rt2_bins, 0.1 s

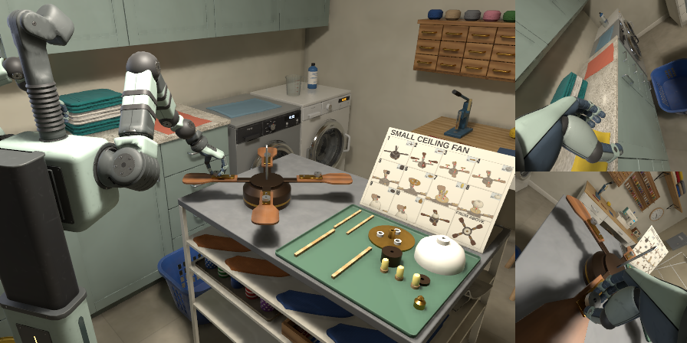R 486 -259 121, 0 0 -100, 43 -90 1, 19, tips 14 22 104, 18 55 106, 3 52 105, -10 48 102. L 426 333 282, 0 0 -100, -99 -17 0, 48, tips 13 -9 104, 17 -70 106, 4 -70 105, -10 -71 103. Base. Camera -704 -768 712, 87 26 -42, 28 -96 -1

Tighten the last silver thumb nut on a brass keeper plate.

0 129 127 128 128 128 121 242 128 128 128 128 128 128 128 128 128 128 128 128 128 128 128 128 128 128 103 128 128 128 128 128 128 128 128 128 128 128 128 128 128 128
